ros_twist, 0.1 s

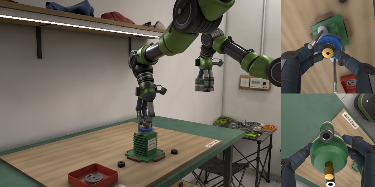R 592 -372 249, 0 0 -100, -75 66 0, 49, tips 0 -33 145, 12 33 146, -12 33 146. L 640 5 145, 7 -3 -100, -89 45 -7, 16, tips 0 19 145, 12 -15 145, -12 -15 145. Base. Camera 60 715 366, 64 -76 -12, -76 -65 0

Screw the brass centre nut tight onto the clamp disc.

right_twist: {linear: {x: 0.000, y: 0.000, z: 0.000}, angular: {x: 0.00, y: 0.00, z: 0.00}}
right_gripper: {position: 0.034}
right_thumb: {thumb_x: 0.000, thumb_y: 0.000, thumb_z: 0.000}
right_index: {index_x: 0.000, index_y: 0.000, index_z: 0.000}
right_middle: {middle_x: 0.000, middle_y: 0.000, middle_z: 0.000}
left_twist: {linear: {x: 0.004, y: -0.005, z: -0.002}, angular: {x: 0.00, y: -0.04, z: 2.03}}
left_gripper: {position: 0.018}
left_thumb: {thumb_x: 0.000, thumb_y: 0.000, thumb_z: 0.000}
left_index: {index_x: 0.000, index_y: 0.000, index_z: 0.000}
left_middle: {middle_x: 0.000, middle_y: 0.000, middle_z: 0.000}
cmd_vel: {linear: {x: 0.000, y: 0.000}, angular: {z: 0.00}}
